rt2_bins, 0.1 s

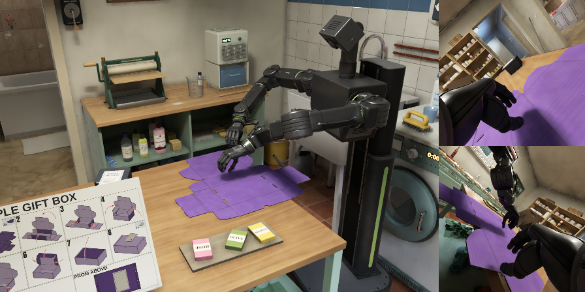R 440 -222 46, 27 42 -86, 47 72 50, 27, tips 12 19 105, 18 59 105, 3 59 105, -10 59 102, -23 61 92. L 547 -35 42, 38 2 -93, -93 -3 -38, 27, tips 13 -19 105, 18 -59 105, 3 -59 105, -10 -59 102, -23 -61 92. Base. Camera 943 1295 765, -25 -88 -41, -96 28 -3

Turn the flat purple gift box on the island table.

0 128 128 120 128 128 128 170 128 128 128 128 128 128 128 128 128 128 128 128 128 128 128 128 129 123 128 128 128 168 128 128 128 128 128 128 128 128 128 128 128 128 128 128 128 128 128 128
